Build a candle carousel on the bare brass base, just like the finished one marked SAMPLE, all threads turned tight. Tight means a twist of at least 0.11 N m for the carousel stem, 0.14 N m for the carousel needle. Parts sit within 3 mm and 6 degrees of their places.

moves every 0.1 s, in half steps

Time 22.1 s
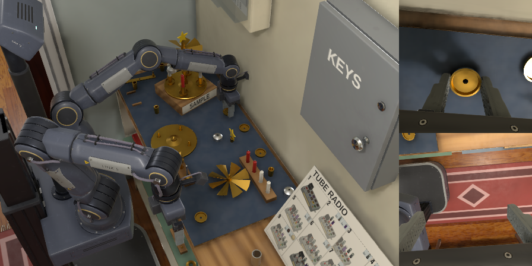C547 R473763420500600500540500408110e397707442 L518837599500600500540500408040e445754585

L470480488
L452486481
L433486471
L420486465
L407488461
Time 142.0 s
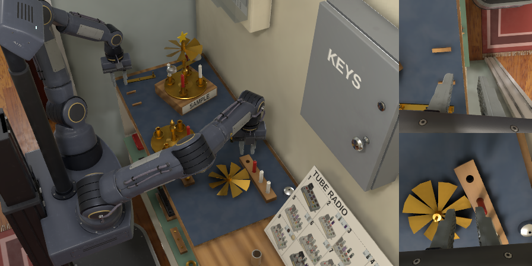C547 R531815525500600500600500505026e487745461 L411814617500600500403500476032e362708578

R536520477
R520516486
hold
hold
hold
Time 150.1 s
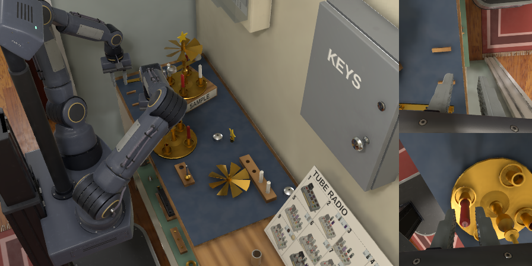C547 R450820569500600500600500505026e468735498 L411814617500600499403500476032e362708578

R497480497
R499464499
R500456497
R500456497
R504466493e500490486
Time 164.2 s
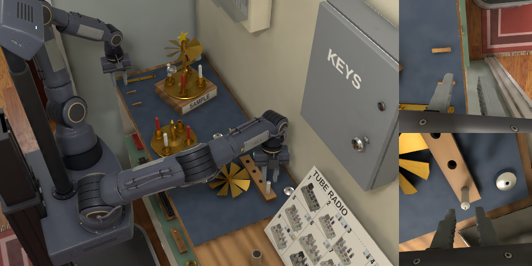C547 R548821498501598482600500505026e489749457 L411814617500600500403500476032e362708578

R497538503
R499536499
R499528499
R499516499
R499508499
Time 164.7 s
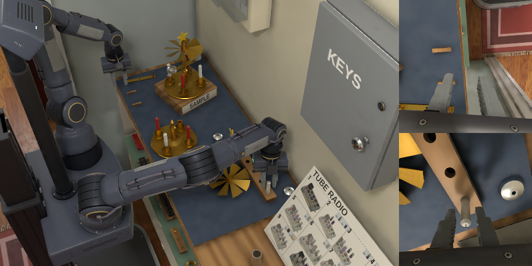C547 R548828498501598482600500505026e491752458 L411814617500600500403500476032e362708578

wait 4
R497500500
R496500501
hold
hold
hold
R499502499500502500481
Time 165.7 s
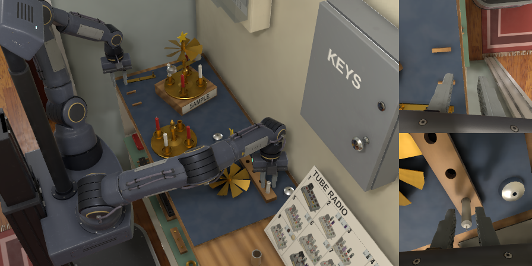C547 R548829499501598482600500505026e491752458 L411814617500600500403500476032e362708578

hold
hold
hold
hold
hold
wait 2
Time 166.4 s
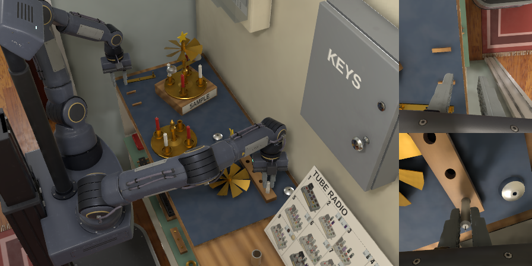C547 R548829499501598482600500505012e491752458 L411814617500600500403500476032e362708578

hold
hold
R499494499
R499486499e497496494
R499478499
R497478497
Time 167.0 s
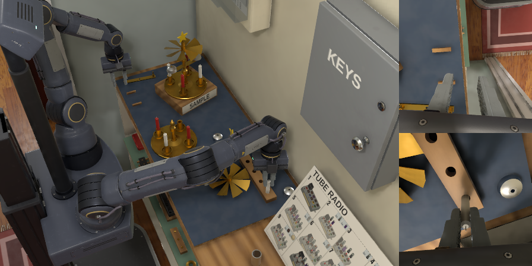C547 R548826498501598482600500505012e491751457 L411814617500600500403500476032e362708578

R497476500
R497474500
R494476503
R489482509
R478486520
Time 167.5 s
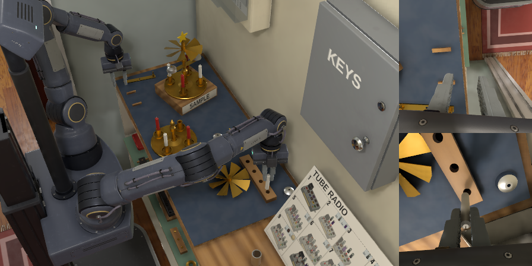C547 R547820499501598482600500505012e489748458 L411814617500600500403500476032e362708578

R464488535
R447490549
R435492562
R429492571e488482527
R428492572e489486528
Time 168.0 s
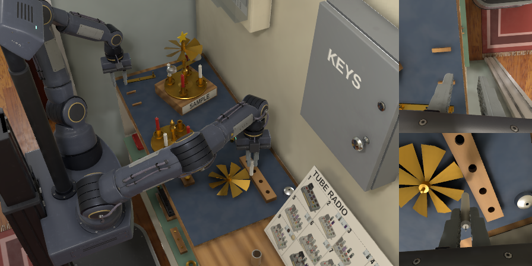C547 R532816514501598482600500505012e486743463 L411814617500600500403500476032e362708578

R424494574e488486536
R424496574e487488540
R424496574e488492544
R424496574e487492548
R426496571e485494550
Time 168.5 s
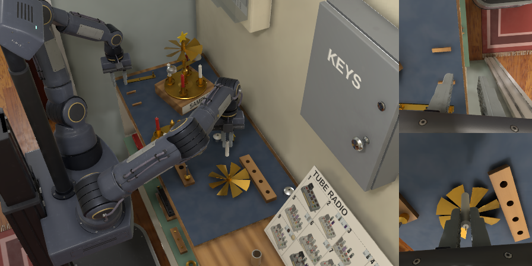C547 R512815535501598482600500505012e483741474 L411814617500600500403500476032e362708578

R425496572e484498554
R426494573e481500557
R428494572e480502558
R425496572e477504561
R425496572e473506563
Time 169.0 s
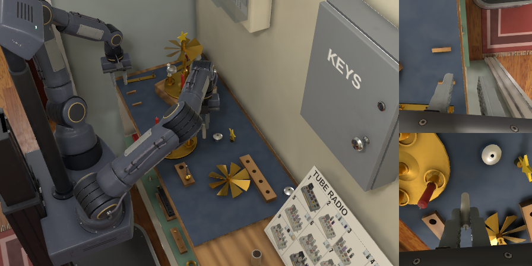C547 R491813556501598482600500504012e478741490 L411814617500600500403500476032e362708578

R428498569e470508563
R430498566e467510563
R437500559e467510557
R449500548e471510547
R458502538e477510539
